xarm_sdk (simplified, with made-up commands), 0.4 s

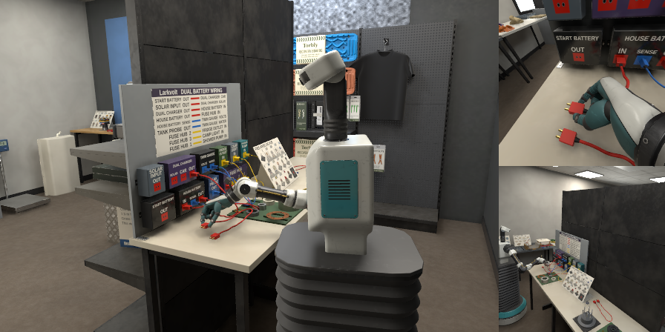R 517 -345 898, 21 61 -77, 94 -33 0, 10, tips 15 29 125, 16 63 126, 7 45 63, -10 42 56, -22 41 51. Base. Camera 17 1017 1453, 22 -95 -21, -98 -22 -2
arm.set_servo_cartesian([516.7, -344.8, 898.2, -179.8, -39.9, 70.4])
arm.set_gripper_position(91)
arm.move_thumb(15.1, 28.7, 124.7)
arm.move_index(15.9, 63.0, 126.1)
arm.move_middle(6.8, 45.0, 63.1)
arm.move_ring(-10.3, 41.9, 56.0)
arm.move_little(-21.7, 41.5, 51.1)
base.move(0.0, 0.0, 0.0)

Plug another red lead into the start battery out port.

arm.set_servo_cartesian([531.7, -339.6, 945.0, -176.8, -41.4, 64.2])
arm.set_gripper_position(0)
arm.move_thumb(18.5, 62.4, 111.0)
arm.move_index(21.2, 30.1, 111.0)
arm.move_middle(6.8, 45.0, 63.0)
arm.move_ring(-9.7, 41.4, 56.5)
arm.move_little(-21.0, 40.7, 51.7)
base.move(0.1, 0.0, 0.0)
